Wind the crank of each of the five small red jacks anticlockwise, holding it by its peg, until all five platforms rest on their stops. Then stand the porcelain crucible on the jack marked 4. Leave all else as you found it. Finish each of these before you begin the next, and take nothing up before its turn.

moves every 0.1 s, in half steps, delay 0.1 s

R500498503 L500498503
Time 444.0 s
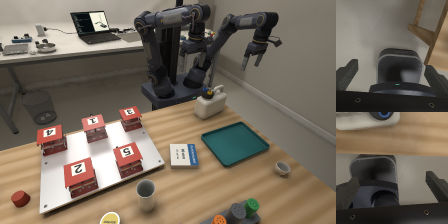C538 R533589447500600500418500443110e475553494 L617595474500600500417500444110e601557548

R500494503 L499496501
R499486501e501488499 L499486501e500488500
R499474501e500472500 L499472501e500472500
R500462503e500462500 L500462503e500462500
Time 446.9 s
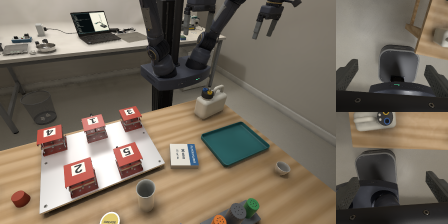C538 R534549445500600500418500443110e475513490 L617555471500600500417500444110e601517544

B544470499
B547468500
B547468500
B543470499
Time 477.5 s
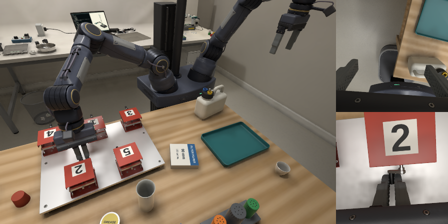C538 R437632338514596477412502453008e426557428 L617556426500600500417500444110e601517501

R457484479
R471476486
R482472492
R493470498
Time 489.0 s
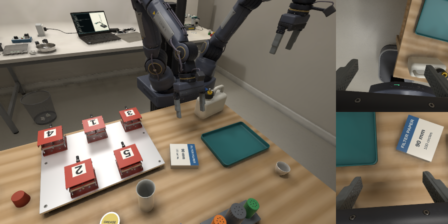C538 R536609384518592464411499454100e482510452 L617556426500600500417500444110e601517501

R595498447496498496500
R597498446496498496500
R594498446495500497500
R594496446493500495500
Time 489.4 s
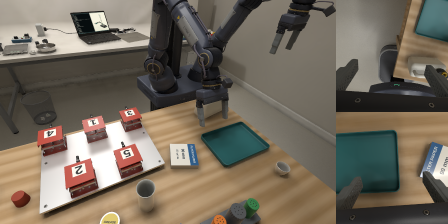C538 R554609374519591463411500454100e499511447 L617556426500600500417500444110e601517501

R591496446493500495500
R594496446495500497500
R594498446495498497500
R594498446495498497500
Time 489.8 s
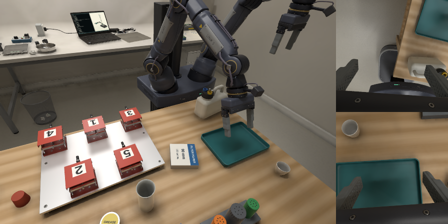C538 R575610363521589460411500454100e517518440 L617555426500600500417500444110e601516501

R592498447495500497500
R591496449495500497500
R591500449495500497500
R591506449
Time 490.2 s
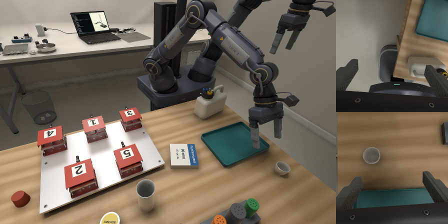C538 R596610351523587457411500454100e532529433 L617555426500600500417500444110e601516501

R582524454
R562548464
R542562476
R521558487
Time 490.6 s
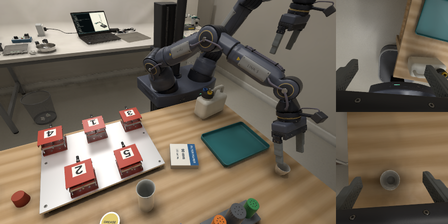C538 R613620342523587457411500454100e546550423 L617556426500600500417500444110e601516501

R504540496
R500516500
hold
hold
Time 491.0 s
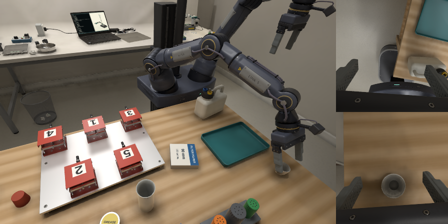C538 R614625341523587456411500454100e548553422 L617555426500600500417500444110e601516501

hold
hold
hold
R496498501
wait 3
R499520501
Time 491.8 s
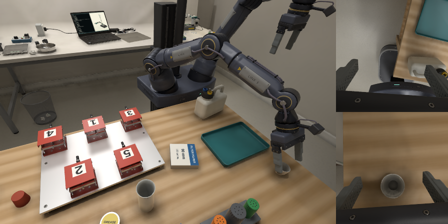C538 R614625341523587456411500454100e548553422 L617555426500600500417500444110e601516501

R500542503
R500544503
R500532503
R497516503
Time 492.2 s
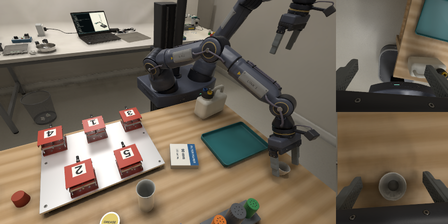C538 R614632341523587456411500454100e549556421 L617556426500600500417500444110e601516501

hold
hold
hold
R499498501500500500460
R499498501500500500460
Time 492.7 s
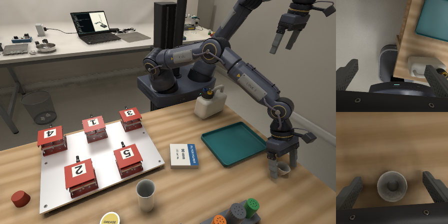C538 R614635341523587456411500454100e549557421 L617555426500600500417500444110e601516501

R499498501500500500460
R499498501500500500460
R499498501500500500460
R499498501499500499473
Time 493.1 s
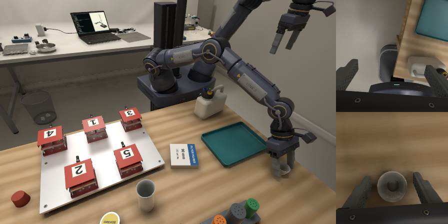C538 R614635341523587456411500454060e549557421 L617555426500600500417500444110e601516501

hold
hold
hold
hold
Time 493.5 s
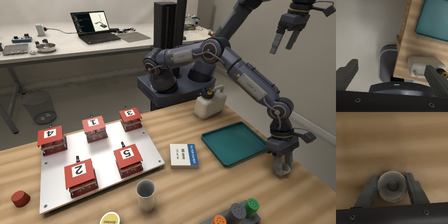C538 R614635341524586456411501454044e549556421 L617556426500600500417500444110e601516501

R499494501
R499472501500500500496
R499444501
R496420504
R490404504
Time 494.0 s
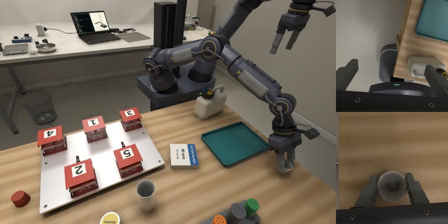C538 R614629341524586456411501454044e548554422 L617556426500600500417500444110e601516501

R471400504
R452412506
R429442507e456438520
R407464507
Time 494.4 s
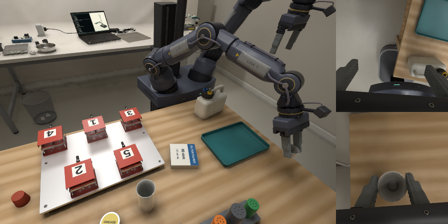C538 R606607342524586455411501454044e539539426 L617556426500600500417500444110e601516501

R399486510
R393496509
R389500511
R393498509
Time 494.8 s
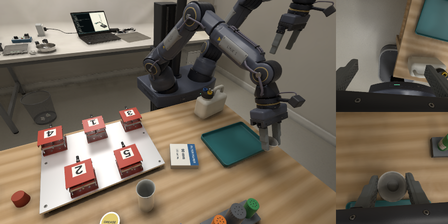C538 R587604343524586455411501454044e527528429 L617556426500600500417500444110e601517501

R393498509
R392498511
R395500511
R393498509
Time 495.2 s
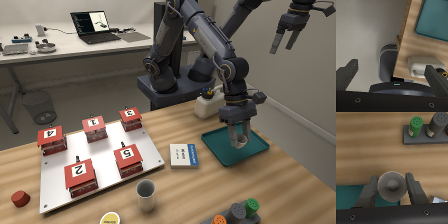C538 R560604345524586455411501454044e507519432 L617555426500600500417500444110e601517501

R396498510
R392498511
R395498511
R392498511
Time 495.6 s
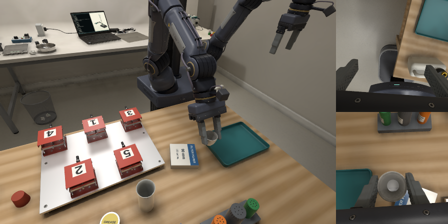C538 R540604347524586456411501454044e495516434 L616555426500600500417500444110e601517501

R396500510
R395500511
R392498511
R395498511
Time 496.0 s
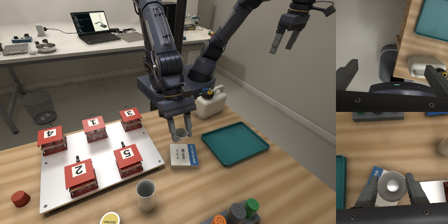C538 R516605348524586456411501454044e481514439 L616555426500600500417500444110e601517501

R395498511
R393498509
R396498510
R393498509
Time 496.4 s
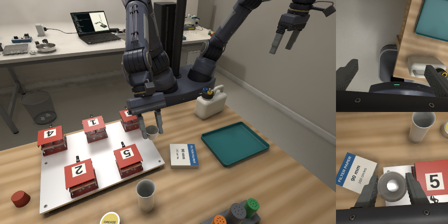C538 R489605350524586456411501454044e471514444 L616555426500600500417500444110e601517501

R395498511
R392498511
R396498510
R397500511500500503500
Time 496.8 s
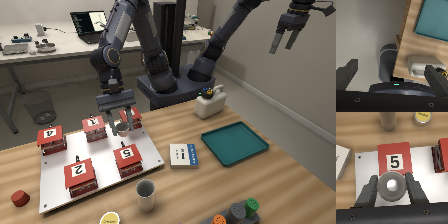C538 R466604352524586456411501454044e469515443 L616555426500600500417500444110e601517501

R393500512
R395498511
R392498511
R397498511
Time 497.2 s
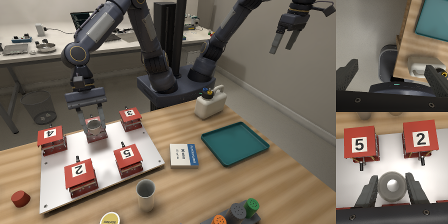C538 R442605353523587456411500453044e466519436 L616555426500600500417500444110e601517501

R395498511
R396500510e473538452
R397504511e466544450
R406510512
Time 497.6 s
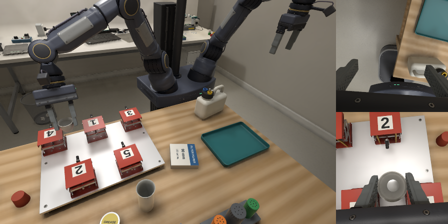C538 R419605355523587456412500453044e460527426 L616555426500600500417500444110e601517501

R430520509
R457526506
R481518503
hold
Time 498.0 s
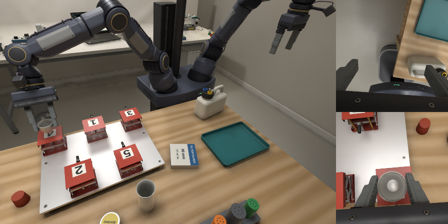C538 R405610356523587456412500453044e454533421 L616555426500600500417500444110e601516501

hold
hold
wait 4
R503496503
hold
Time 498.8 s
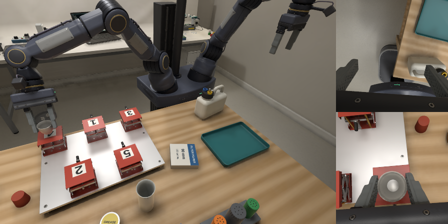C538 R405610356523587456411500454044e454533421 L616555426500600500417500444110e601516501

hold
R500498503
R500502503
R498508504
R498512504
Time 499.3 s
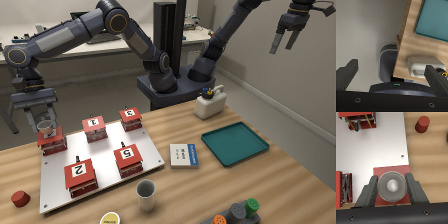C538 R405610356523587456411500454044e454534421 L616555426500600500417500444110e601516501

R500510503
R503508503
R503506503
hold
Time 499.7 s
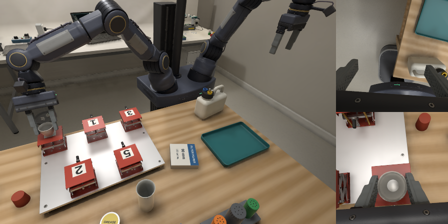C538 R405613356523587456411500454044e454534421 L616555426500600500417500444110e601516501

R500500503
hold
hold
R500500503500500500531
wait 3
